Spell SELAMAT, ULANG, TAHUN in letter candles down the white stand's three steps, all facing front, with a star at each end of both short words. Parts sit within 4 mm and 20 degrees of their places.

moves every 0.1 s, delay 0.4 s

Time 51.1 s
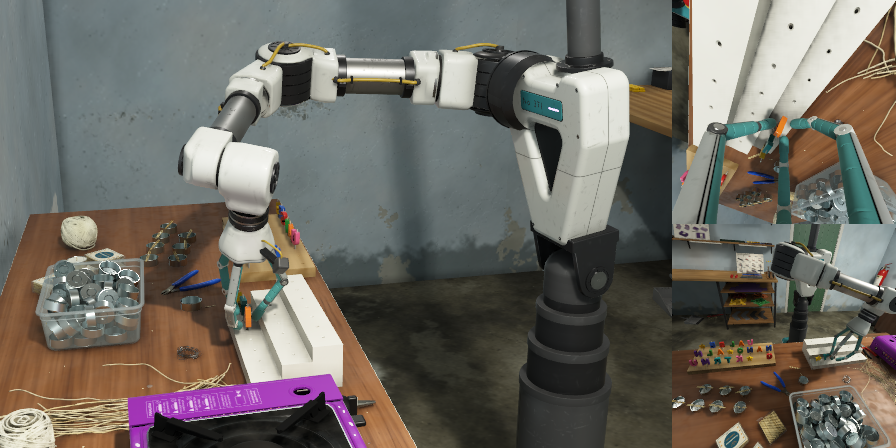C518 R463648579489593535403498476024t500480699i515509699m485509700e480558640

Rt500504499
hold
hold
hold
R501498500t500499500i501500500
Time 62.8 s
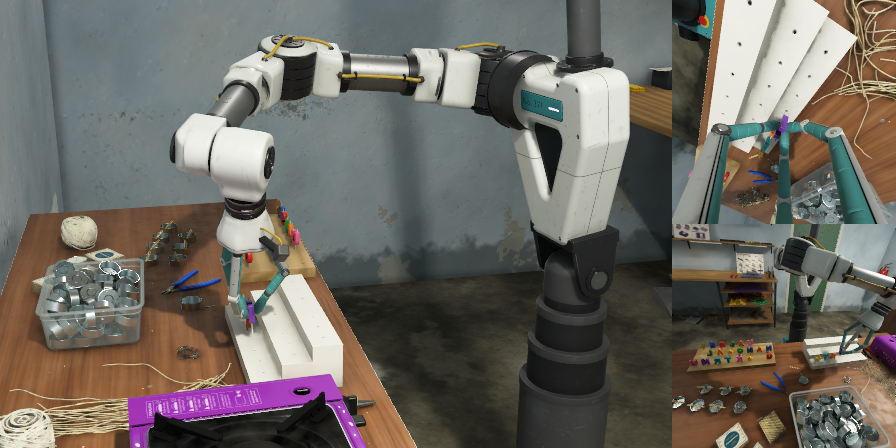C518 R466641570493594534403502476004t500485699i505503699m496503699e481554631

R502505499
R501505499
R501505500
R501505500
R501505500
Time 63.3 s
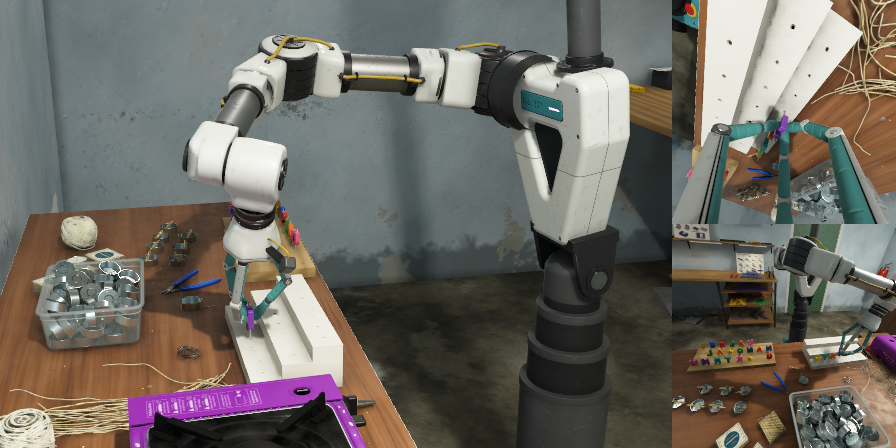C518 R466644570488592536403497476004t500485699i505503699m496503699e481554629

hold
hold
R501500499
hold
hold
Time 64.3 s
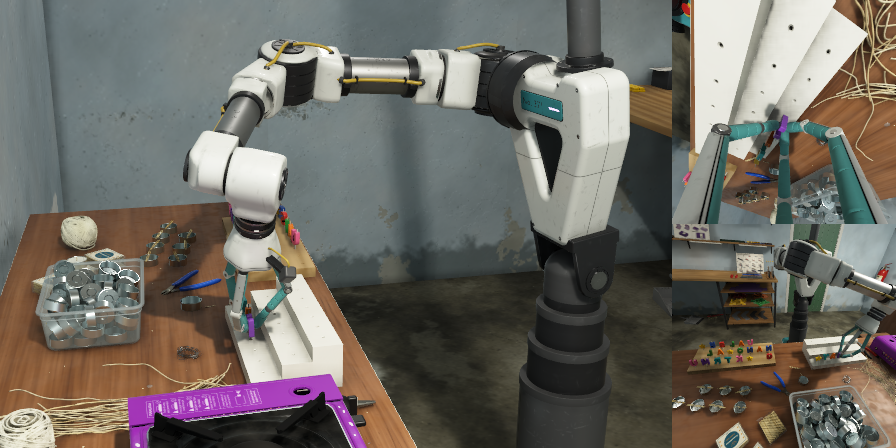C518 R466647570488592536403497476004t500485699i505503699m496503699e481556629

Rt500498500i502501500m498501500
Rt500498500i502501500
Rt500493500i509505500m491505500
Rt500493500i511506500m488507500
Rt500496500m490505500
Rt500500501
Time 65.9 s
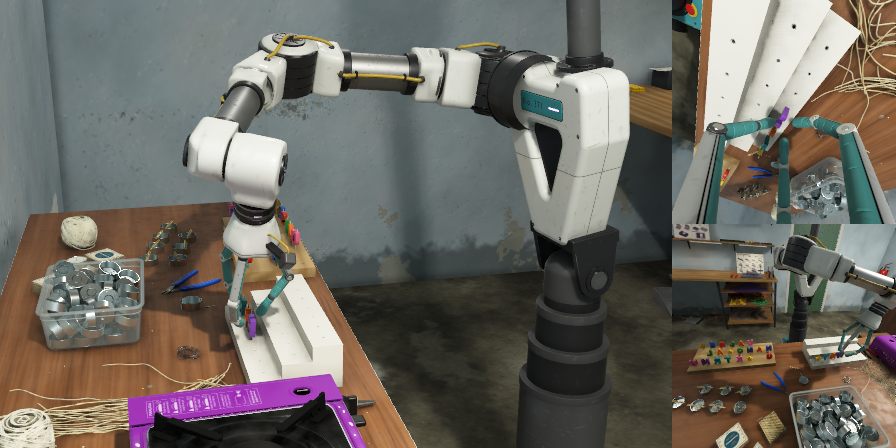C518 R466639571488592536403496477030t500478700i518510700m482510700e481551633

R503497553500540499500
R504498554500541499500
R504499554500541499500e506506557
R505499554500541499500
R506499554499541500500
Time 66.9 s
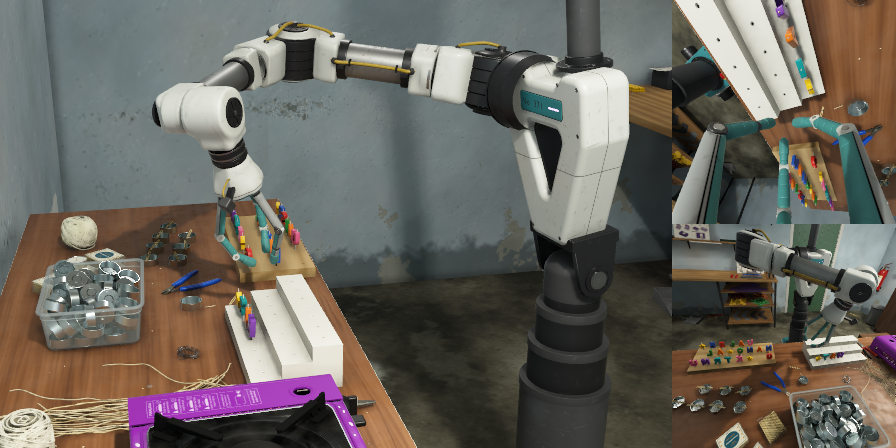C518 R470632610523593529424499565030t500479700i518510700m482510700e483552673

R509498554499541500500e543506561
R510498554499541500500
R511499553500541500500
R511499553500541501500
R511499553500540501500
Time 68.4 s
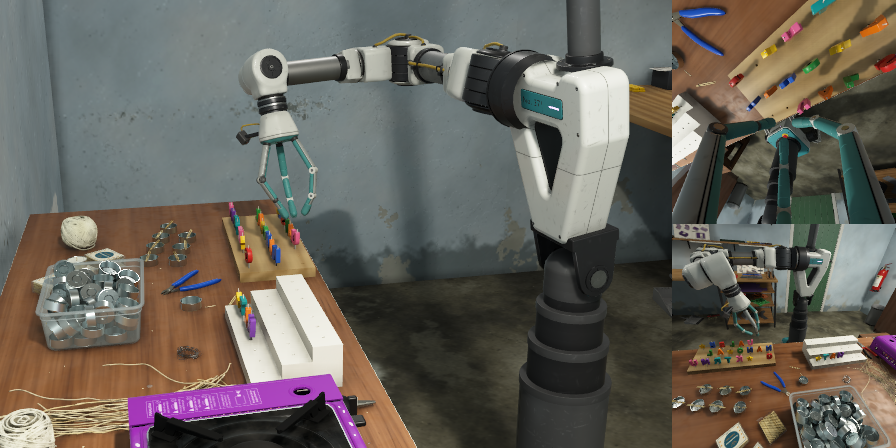C518 R481633675518594471581502559030t500479700i518510700m482510700e546566739

hold
R501501499
hold
hold
hold
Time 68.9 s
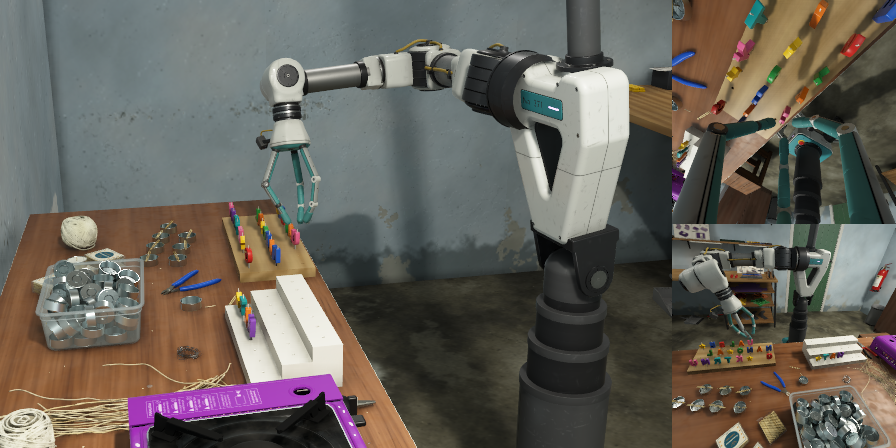C518 R482639681510594467593503536030t500479700i518510700m482510700e556569742

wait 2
R502509500501497500500t500506500i496498500m505497500
R502518500501495500500i495498500
R502522500500495500500t500506500i495498500m505497500
R501519500t500506500i495497500m505497500
R502511500t500506500i496497500m505497500
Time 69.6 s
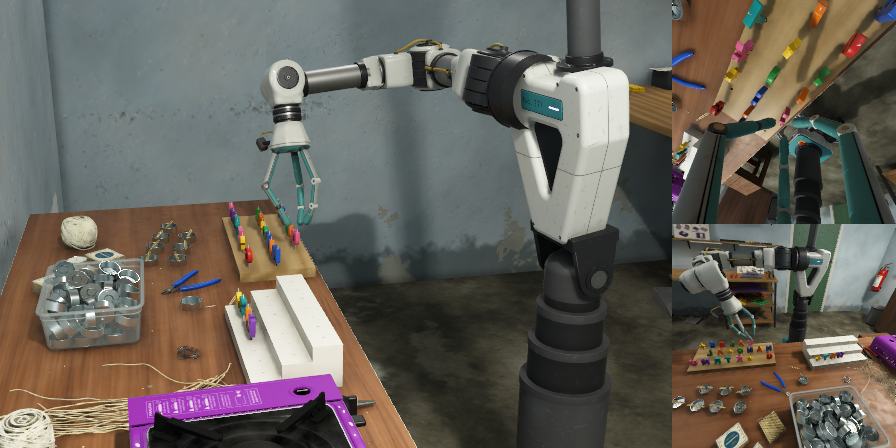C518 R482640681510594467593503536029t500479700i518510700m482510700e556569742

Rt500501500i496497500m505497500
Rt500500499i495497500m505497500
Rm506497499
R501500499i495497500m506497499
Ri495497500
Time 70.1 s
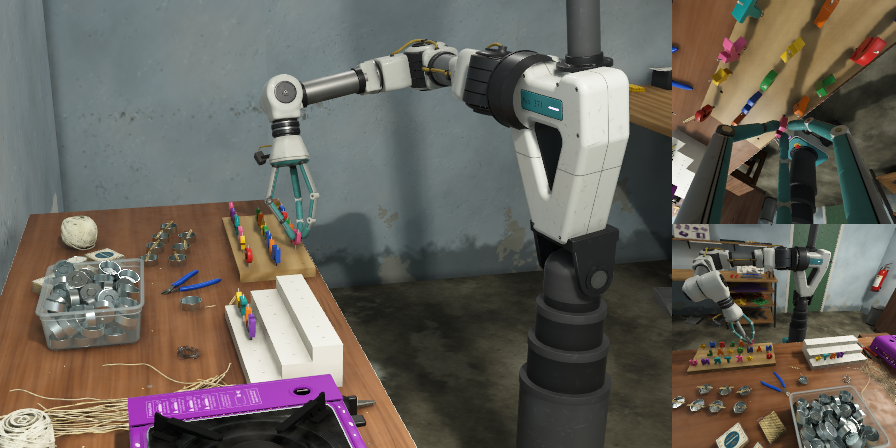C518 R482647681512594467591503541011t500487700i510506700m491505700e554568742

Rt500504499i496498498m504496498
Rt500508497i491495495m509494495
Rt500512496i487492493m515491493
Rm514491493
Ri487493494
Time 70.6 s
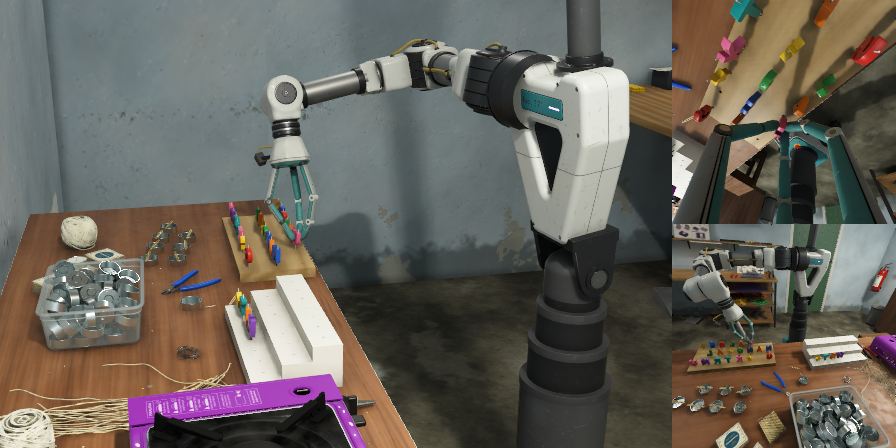C518 R482648681512594468591502541005t500486700i506503700m495504700e554568742

hold
R501496500
R501491499
R501482497
R501470492
R499463482500497501500
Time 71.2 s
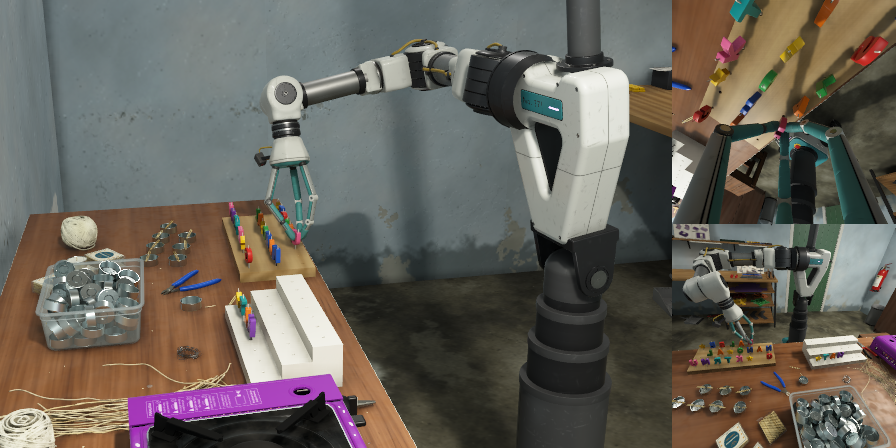C518 R482648681512594468591502541002t500488699i505502699m496503699e554568742

R498462470500492500500
R496468459500484500500
R494476452501475500500
R493484447500468500500
R493490444500463499500
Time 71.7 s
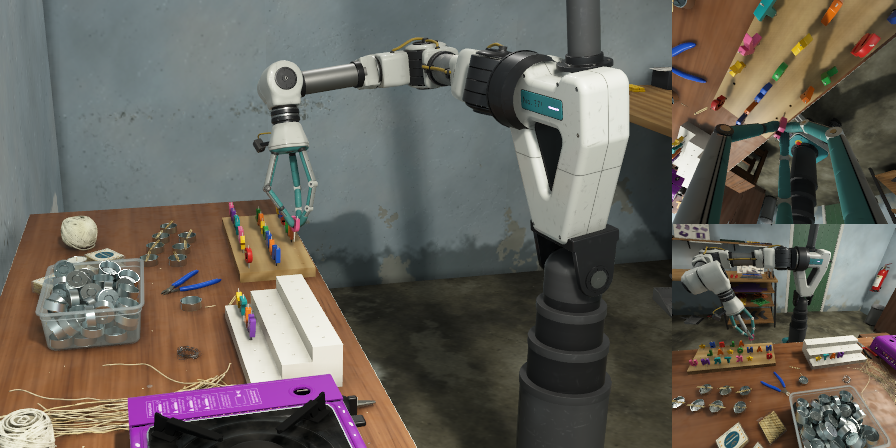C518 R482638678512594468591503542002t500488699i505502699m496503699e554568741

R492494443500461500500e434485465
R492497443500460500500e434483458
R492498442500460500500
R493498442500460500500
R493499441499460501500
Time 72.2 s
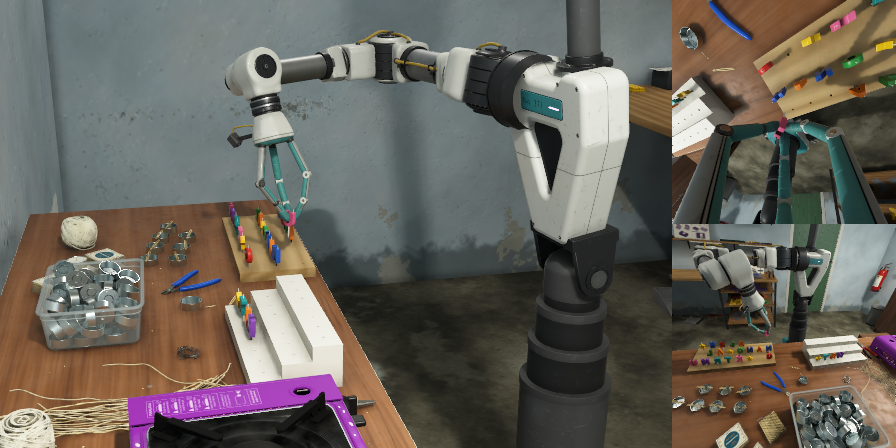C518 R479630655526594477562502579002t500488699i505502699m496503699e527562731

R494499441499460501500
R494499440499461500500
R495499440500461500500
R495499439500461500500e462492430
R496499440500460501500
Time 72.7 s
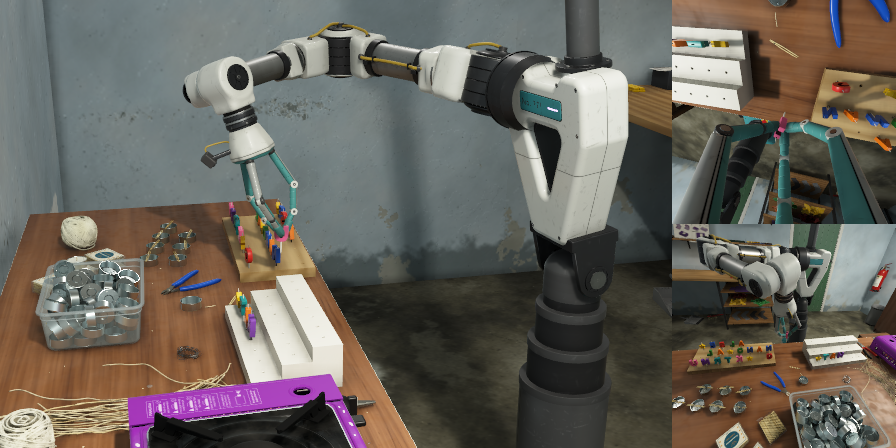C518 R476630634534594493513502599002t500488699i505502699m496503699e506557714

R496498439500460501500
R497499440500460501500
R497499439500460500500
R498499440500460500500
R498499440499460500500
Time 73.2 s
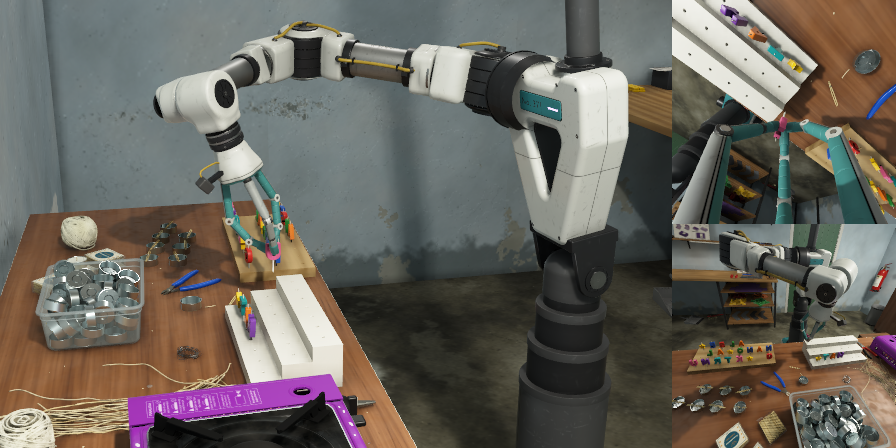C518 R473630610532594513456502590002t500488699i505502699m496503699e487553685

R499499440499460501500e499494432
R499500440499460501500
R500501441500460501500
R500508446500461500500
R501517455500463500500
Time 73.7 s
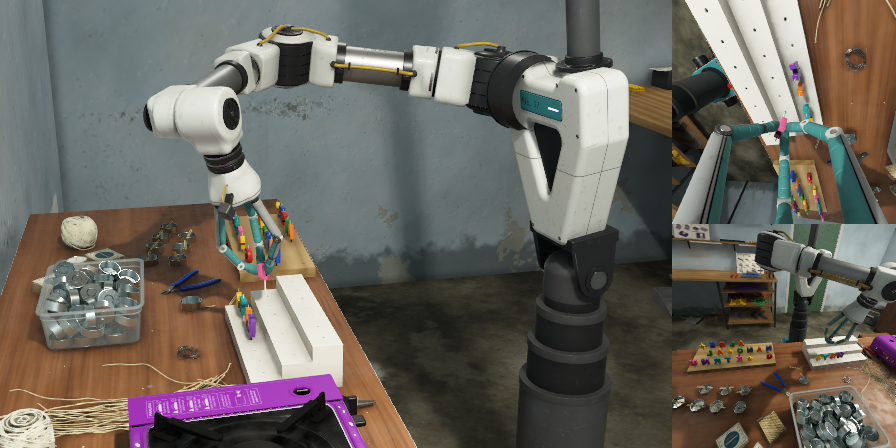C518 R470630586519594529413503550002t500488699i505502699m496503699e480552653

R502523468500468500500
R502524483500475501500
R502520493500483501500
R502514498
R501507499
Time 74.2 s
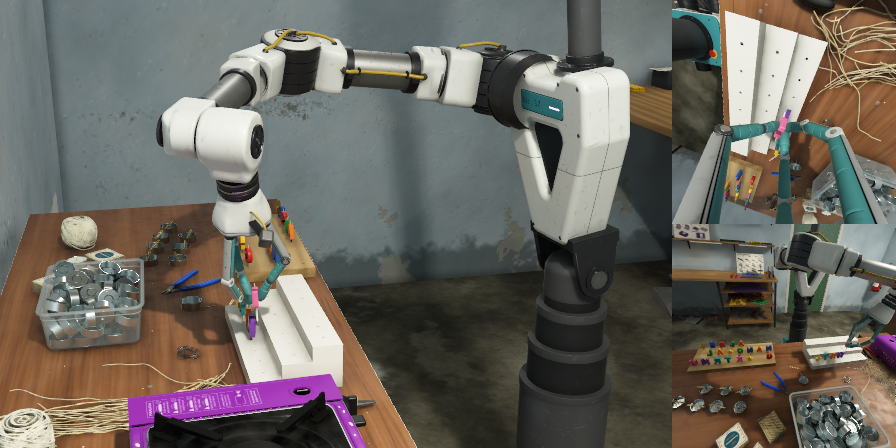C518 R468635562500594535400503491002t500488699i505502699m496503699e483552624

R501503500
hold
hold
hold
hold
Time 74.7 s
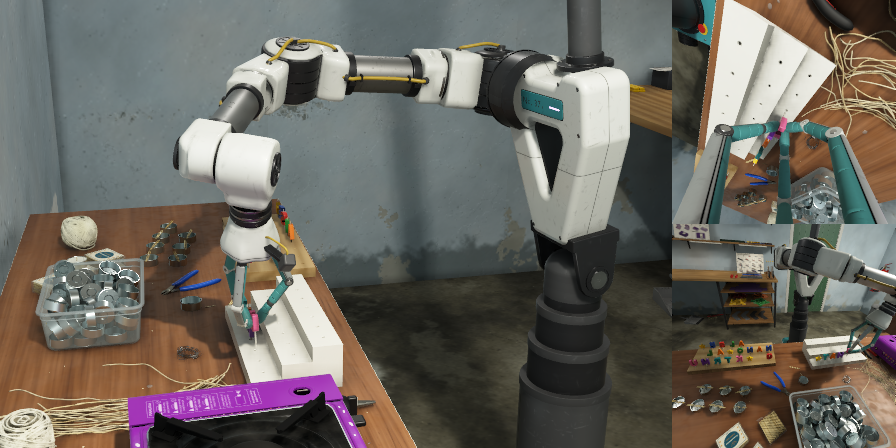C518 R468641560494594534403502476002t500488699i505502699m496503699e483554622

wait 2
R501500499500500501500
R502502499502500504500
R502505499502500505500
R502506499502500504500
R501506500
R502505500
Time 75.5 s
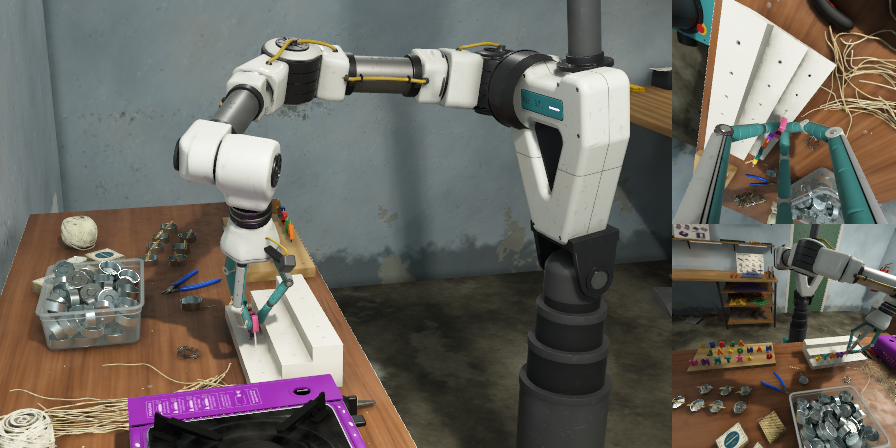C518 R468642561493594534403502476002t500488699i505502699m496503699e483554623

R502505500
R502505499
R501505499
R501505499
R501504500
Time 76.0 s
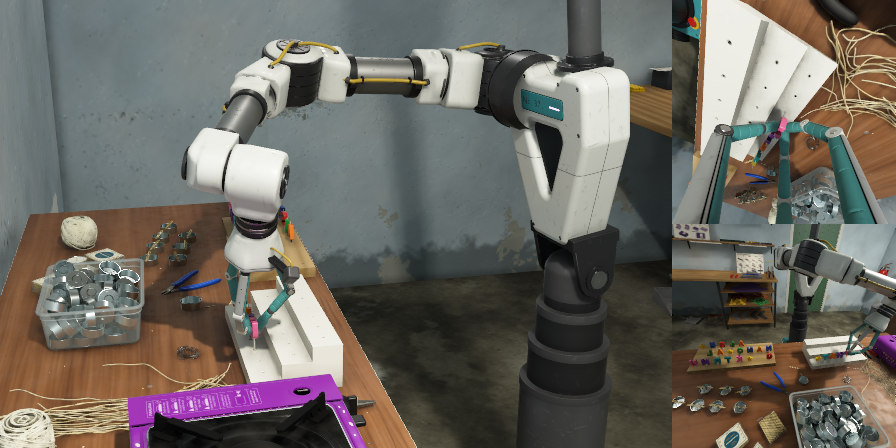C518 R468644561489593536403498476002t500488699i505502699m496503699e483555621

hold
hold
hold
hold
Rt500506498i493496496m507495496
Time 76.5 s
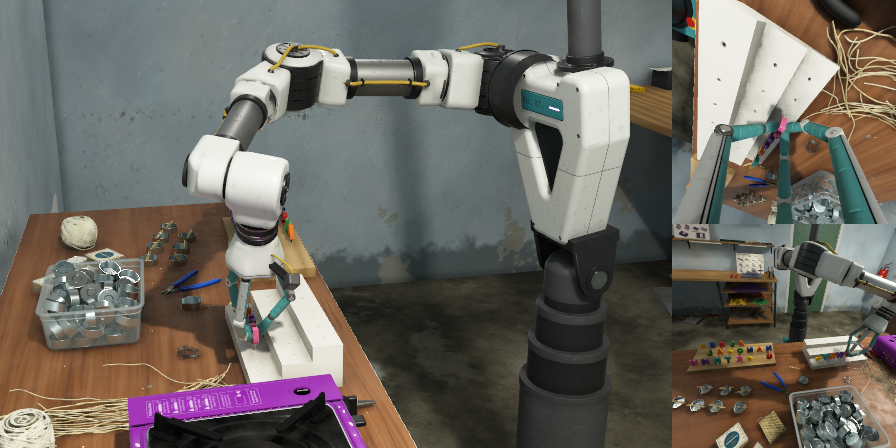C518 R468647561489593536403498476002t500488699i505502699m496503699e483556620

Rt500498500i504502499m496502499
Rt500492500i512507500m487507500
Rt500491501i513507501m485507501
Rt500493501
Rt500498500m496502500
hold
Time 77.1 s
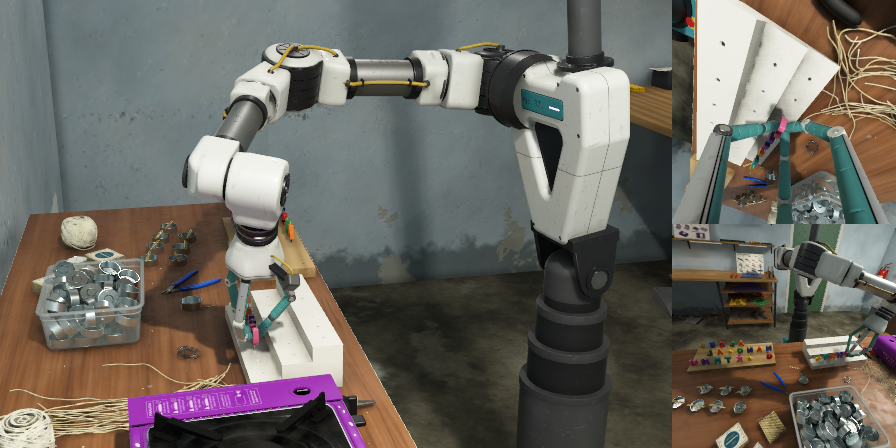C518 R468647561489593536403498476007t500486699i507504698m494505698e483556620

hold
R501496499
R501491500
R501480501
R502470504
R501466512500505500500
R501468522500511500500
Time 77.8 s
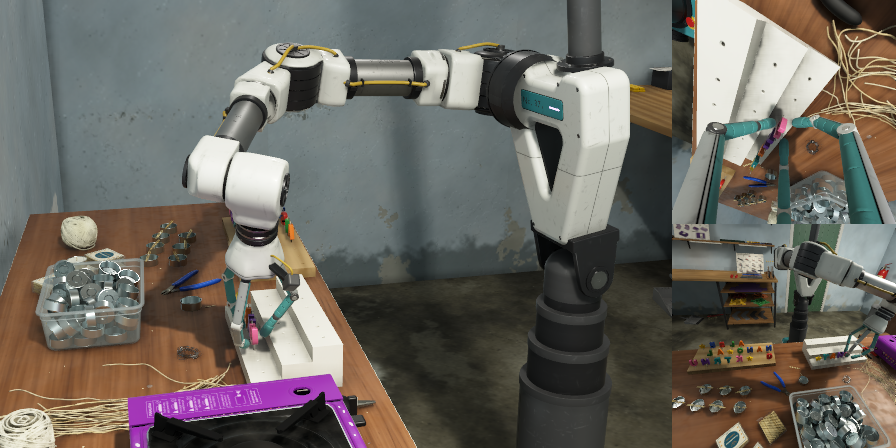C518 R468647561489593536403498476030t500479699i518510699m481511699e483556620

R499477533500520500500
R498484540500528500500
R498492544500535499500e493501538
R498496545500539499500
R499498546500541499500
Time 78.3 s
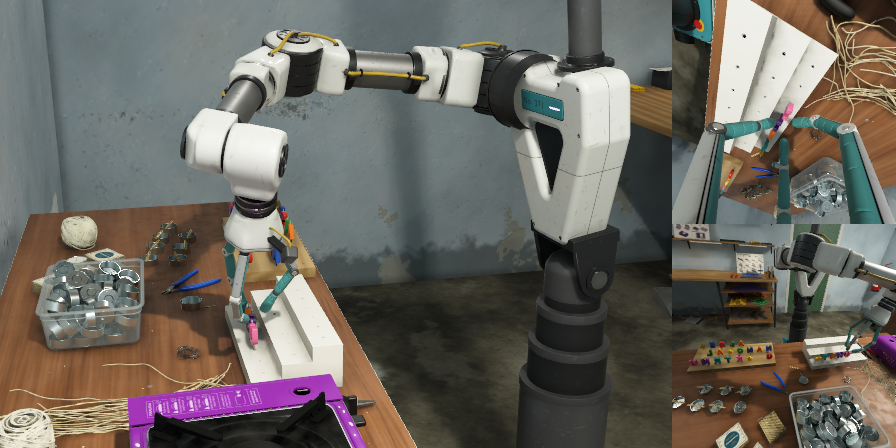C518 R468636564491593536402498481030t500479699i518510699m481511699e483551625

R499498547500541500500
R500498547500541500500
R500499547500541500500
R501499547499541500500
R502499548499541500500
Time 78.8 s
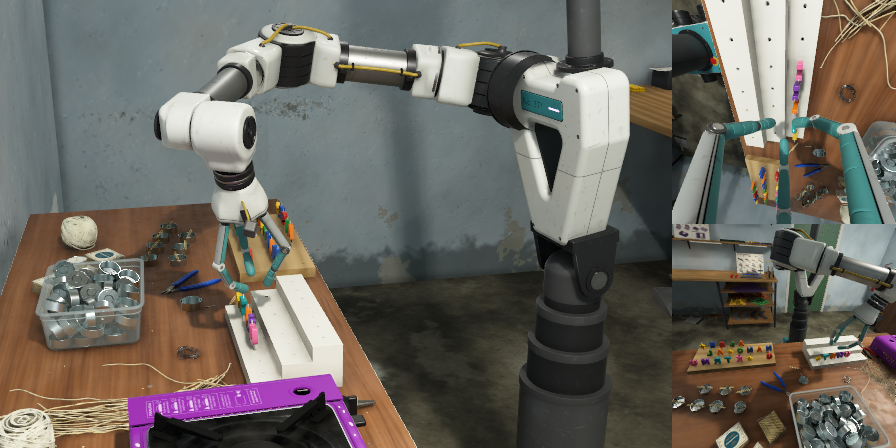C518 R468633582510593536404499529030t500479699i518510699m481511699e480550643

R502499548499541500500e515505564
R503499547499541500500
R503498547500541500500
R504499547500541500500
R504498547500541500500
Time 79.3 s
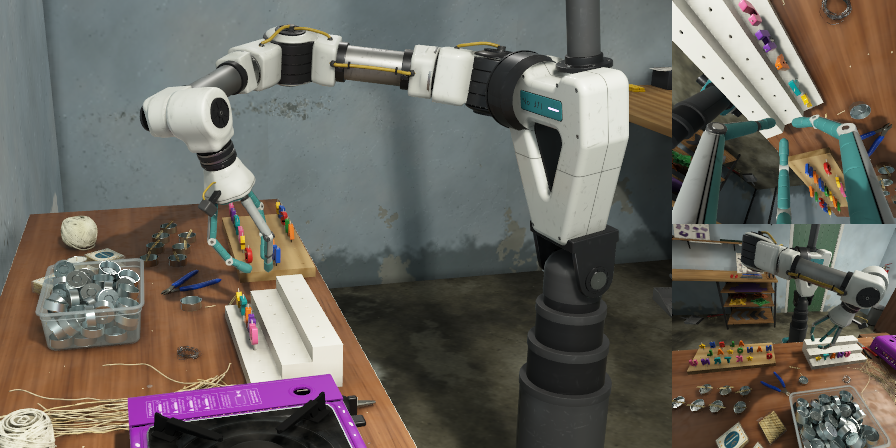C518 R469632604529593521443500582030t500479699i518510699m481511699e483554674

R505499547499541500500
R506498546499541500500
R506499546500541500500
R506498545500541501500e548505553
R506499545500541501500e551507550
